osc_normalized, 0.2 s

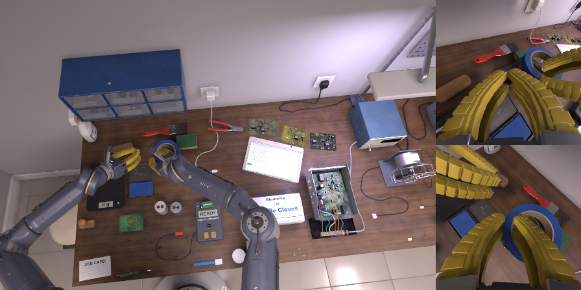R 601 356 138, 20 66 -72, 96 -29 0, 13. L 590 442 146, 82 -23 -53, -3 -93 36, 0. Camera 322 -41 1312, 35 15 -93, 39 -92 0

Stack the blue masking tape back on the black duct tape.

[0.014, 0.031, -0.038, 0.018, 0.012, 0.000, 1.00, 0.000, 0.000, 0.000, 0.000, 0.000, 0.000, 1.00]
